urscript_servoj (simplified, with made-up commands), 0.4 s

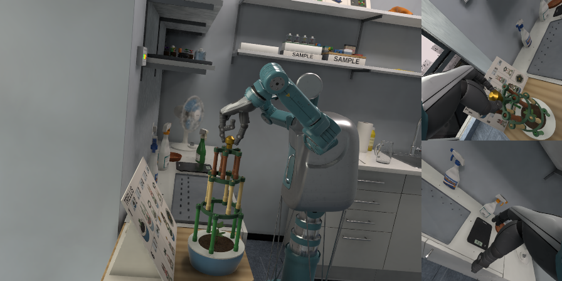R joints 86 66 -36 131 81 -107 55, 411 -290 347, 0 0 -100, 100 0 0, 96, tips 15 -12 123, 21 106 124, 4 106 125. L joints 147 74 -103 49 104 -96 -39, 435 622 408, 0 -1 -100, -95 31 0, 13, tips 16 -28 124, 16 -66 125, 7 -45 62. Torso joints 282. Base. Camera 431 1641 607, 6 -98 -20, -99 -8 12
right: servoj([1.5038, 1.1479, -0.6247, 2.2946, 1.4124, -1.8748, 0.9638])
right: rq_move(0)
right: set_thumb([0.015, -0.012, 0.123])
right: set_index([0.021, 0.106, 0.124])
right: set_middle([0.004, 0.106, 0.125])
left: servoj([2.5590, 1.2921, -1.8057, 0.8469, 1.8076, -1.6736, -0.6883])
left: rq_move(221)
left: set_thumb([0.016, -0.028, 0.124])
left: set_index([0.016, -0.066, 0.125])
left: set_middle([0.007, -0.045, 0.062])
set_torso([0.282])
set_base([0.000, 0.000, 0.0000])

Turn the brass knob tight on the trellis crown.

left: servoj([2.5895, 1.3477, -1.8040, 0.9869, 1.7140, -1.6320, -0.4902])
left: rq_move(216)
left: set_thumb([0.016, -0.026, 0.124])
left: set_index([0.016, -0.068, 0.126])
left: set_middle([0.007, -0.045, 0.064])
